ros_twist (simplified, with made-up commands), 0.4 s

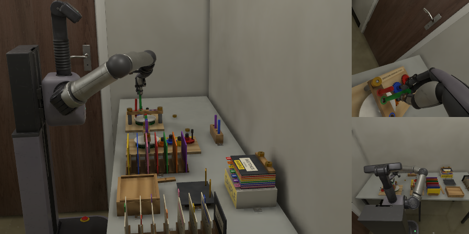R 378 99 166, 0 0 -100, -25 97 0, 1, tips 13 32 105, 21 48 105, 5 45 105, -8 36 47. Base. Camera 302 -1838 655, 12 95 -30, 99 -13 -1

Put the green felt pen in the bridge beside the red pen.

twist: {linear: {x: 0.001, y: -0.009, z: -0.072}, angular: {x: 0.00, y: 0.00, z: 0.00}}
gripper: {position: 0.000}
thumb: {thumb_x: 0.000, thumb_y: 0.000, thumb_z: 0.000}
index: {index_x: -0.002, index_y: -0.002, index_z: -0.001}
middle: {middle_x: 0.000, middle_y: 0.000, middle_z: 0.000}
ring: {ring_x: 0.000, ring_y: 0.000, ring_z: 0.000}
cmd_vel: {linear: {x: 0.000, y: 0.000}, angular: {z: 0.000}}
